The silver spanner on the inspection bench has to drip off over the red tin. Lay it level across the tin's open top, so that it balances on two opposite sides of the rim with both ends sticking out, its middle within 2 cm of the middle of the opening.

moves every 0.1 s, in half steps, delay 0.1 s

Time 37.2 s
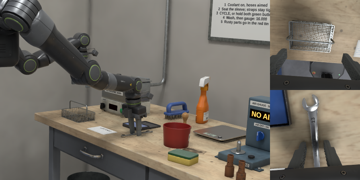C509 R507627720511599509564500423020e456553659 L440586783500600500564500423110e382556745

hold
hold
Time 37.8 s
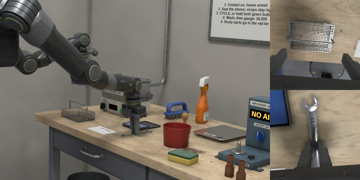C509 R507627720511599509564500423012e456553659 L440586783500600500564500423110e382556745

R495462491
R495438491
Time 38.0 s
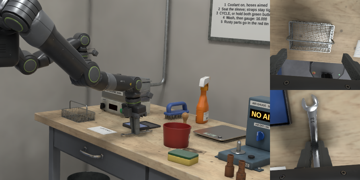C509 R507623719511599509564500423012e455556657 L440586783500600500564500423110e382556745

R495424489
R500410485
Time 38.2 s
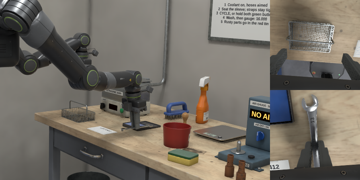C509 R507615718511599509564500423012e454558655 L440586783500600500564500423110e382556745

R510404478
R532418459
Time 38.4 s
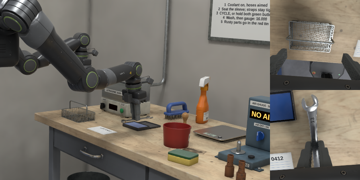C509 R508605716511599509564500423012e455559654 L440586783500600500564500423110e382556745

R555438440
R571462429
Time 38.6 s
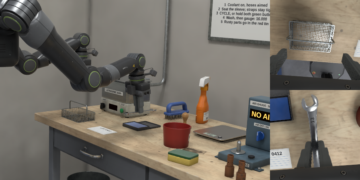C509 R514598710511599509564500423012e460558650 L440586784500600500564500423110e382556745

R578482425502500499500
R578494425
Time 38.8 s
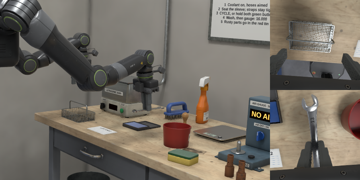C509 R522596702511599509564500423012e466556645 L440586783500600500564500423110e382556745

R578500425
R570502434499500498500
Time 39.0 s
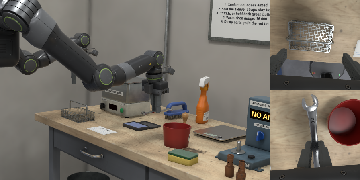C509 R529597696511599510564500423012e469555642 L440586783500600500564500423110e382556745

R562504440
R549502452
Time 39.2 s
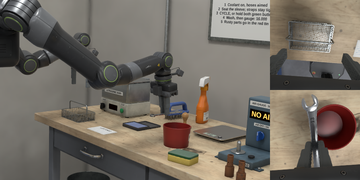C509 R537597689511599509564500423012e474552638 L440586783500600500564500423110e382556745

R535500463
R517498478
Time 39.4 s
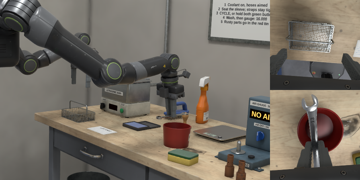C509 R543598684511599509564500423012e478549634 L440586783500600500564500423110e382556745

R502498493
hold
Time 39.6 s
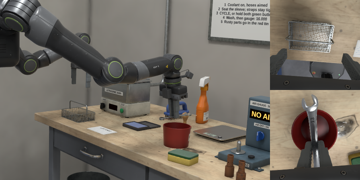C509 R544598683511599509564500423012e478549634 L440586783500600500564500423110e382556745

R496496499
hold
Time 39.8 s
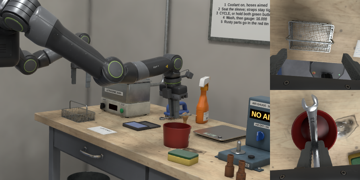C509 R544598683512599509564500423012e478549634 L440586783500600500564500423110e382556745

hold
R496496499
R494496500
hold
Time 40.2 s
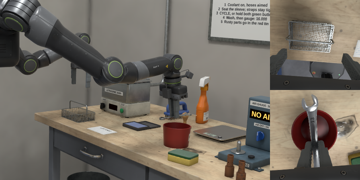C509 R544598683512599509564500423012e478549634 L440586783500600500564500423110e382556745

hold
R495496497
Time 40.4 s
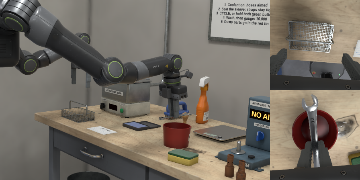C509 R544598683512599509564500423012e478549634 L440586783500600500564500423110e382556745

hold
R500504500
R506520507
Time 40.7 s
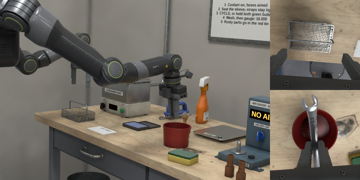C509 R544598683512599509564500423012e478548634 L440586783500600500564500423110e382556745

R507530508
R506532507
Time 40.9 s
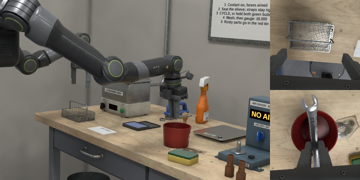C509 R545601684511599509564500423012e479546636 L440586783500600500564500423110e382556745

R501526504
R496518499
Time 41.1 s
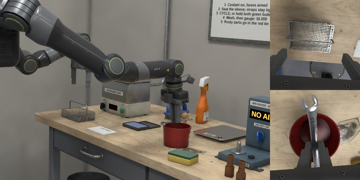C509 R546605685511599509564500423012e479545638 L440586783500600500564500423110e382556745

R495508497
R494502495
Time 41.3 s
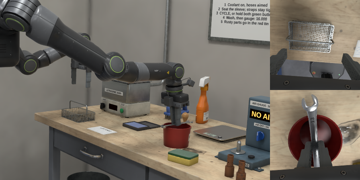C509 R546607685511599509564500423012e479545638 L440586783500600500564500423110e382556745

hold
hold
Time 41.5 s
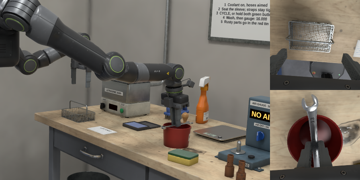C509 R546607685512599509564500423012e479544639 L440586783500600500564500423110e382556745

R495498497500500500520
hold
hold
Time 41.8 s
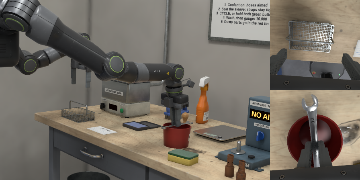C509 R546607685512599509564500423012e479544639 L440586783500600500564500423110e382556745

hold
hold
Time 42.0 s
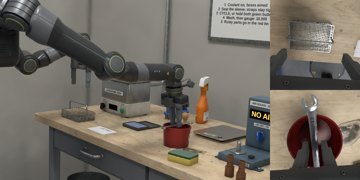C509 R547608685512599509564500423032e479544639 L440586783500600500564500423110e382556745

hold
R493492496500500500510
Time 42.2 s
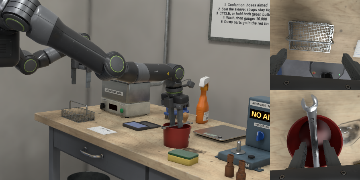C509 R547607685512599509564500423032e479544639 L440586783500600500564500423110e382556745

R490480495
R487464491502500499540
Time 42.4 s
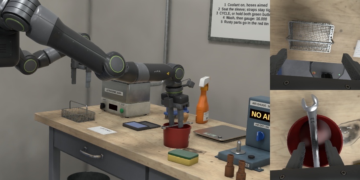C509 R546607685511599509564500423042e479545638 L440586783500600500564500423110e382556745

R481450487500500500540
R476442482500500500540
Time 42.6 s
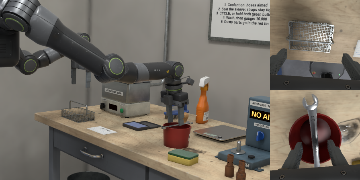C509 R545602684512599510564500423063e478548635 L440586783500600500564500423110e382556745

R471438479500500500539
R470440476
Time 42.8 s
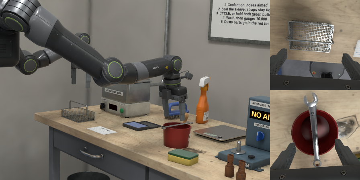C509 R543596682512599510564500423082e477551631 L440586783500600500564500423110e382556745

R472448477
R476462482
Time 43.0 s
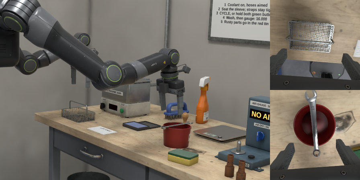C509 R540589680512599510564500423092e477553628 L440586783500600500564500423110e382556745

R485480490
R493492496
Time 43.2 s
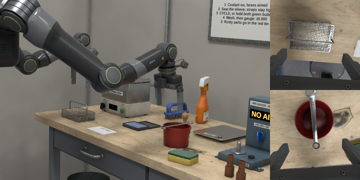C509 R538586678512599510564500423109e477554627 L440586783500600500564500423110e382556745

hold
R498498499
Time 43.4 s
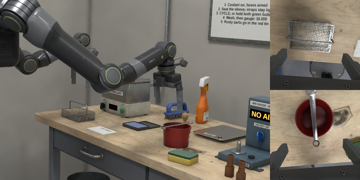C509 R537586678512599509564500423109e477554627 L440586783500600500564500423110e382556745

hold
hold
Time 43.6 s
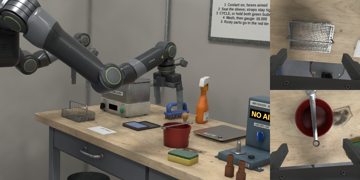C509 R537586678512599509564500423109e477553627 L440586783500600500564500423110e382556745

hold
hold
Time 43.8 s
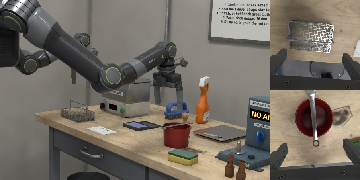C509 R537586678512599509564500423109e477553627 L440586783500600500564500423110e382556745

hold
hold
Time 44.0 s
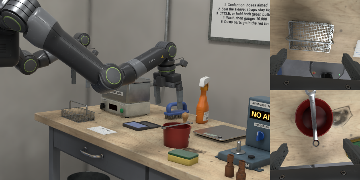C509 R537586678512599509564500423109e477553627 L440586783500600500564500423110e382556745

done
